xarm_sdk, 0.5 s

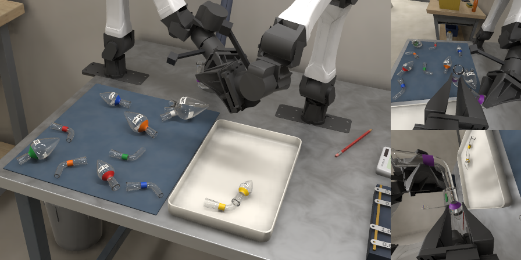R 224 92 140, 58 75 -31, 3 -40 -92, 28. L 295 55 193, -14 -85 -50, -98 20 -6, 15. Camera 1228 365 738, -77 -26 -58, -35 94 4
right.set_servo_cartesian([224.1, 91.7, 140.4, -108.5, -14.8, -32.8])
right.set_gripper_position(318)
left.set_servo_cartesian([294.6, 54.6, 193.2, -173.5, -59.8, -107.0])
left.set_gripper_position(166)

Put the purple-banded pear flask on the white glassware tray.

right.set_servo_cartesian([221.0, 92.7, 139.5, -108.7, -14.7, -32.3])
right.set_gripper_position(205)
left.set_servo_cartesian([278.9, 64.2, 189.3, -171.1, -59.9, -108.5])
left.set_gripper_position(53)
